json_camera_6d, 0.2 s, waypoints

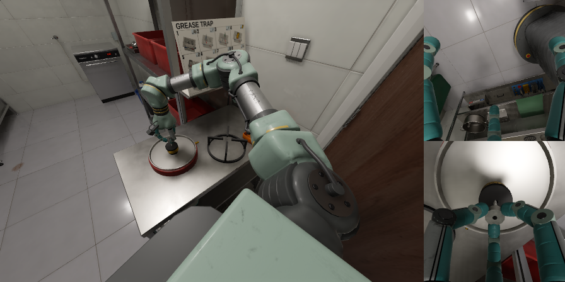R -199 -9 666, 0 71 70, -66 -53 54, 21, tips 0 -18 146, 15 9 146, -18 9 146. L -503 275 186, 0 71 70, 69 -51 52, 142, tips 0 82 147, 71 -41 147, -71 -41 147. Base. Head -47 45. Camera 599, 0 -71 -70
{"right": {"position": [-0.199, -0.009, 0.666], "rotation": [-0.754, 0.460, -0.469, -0.657, -0.529, 0.537], "gripper": 0.021, "thumb": [0.000, -0.018, 0.146], "index": [0.015, 0.009, 0.146], "middle": [-0.018, 0.009, 0.146]}, "left": {"position": [-0.503, 0.275, 0.186], "rotation": [-0.727, -0.485, 0.487, 0.687, -0.511, 0.516], "gripper": 0.142, "thumb": [0.000, 0.082, 0.147], "index": [0.071, -0.041, 0.147], "middle": [-0.071, -0.041, 0.147]}, "base": [0.000, 0.000, 0.000], "head": [-0.814, 0.779]}

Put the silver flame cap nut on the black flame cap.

{"right": {"position": [-0.198, -0.009, 0.668], "rotation": [-0.754, 0.463, -0.466, -0.657, -0.530, 0.536], "gripper": 0.007, "thumb": [0.000, -0.004, 0.140], "index": [0.000, 0.002, 0.138], "middle": [0.001, -0.002, 0.136]}, "left": {"position": [-0.503, 0.276, 0.186], "rotation": [-0.727, -0.485, 0.486, 0.687, -0.511, 0.516], "gripper": 0.142, "thumb": [0.000, 0.082, 0.147], "index": [0.071, -0.041, 0.147], "middle": [-0.071, -0.041, 0.147]}, "base": [0.000, 0.000, 0.001], "head": [-0.798, 0.780]}
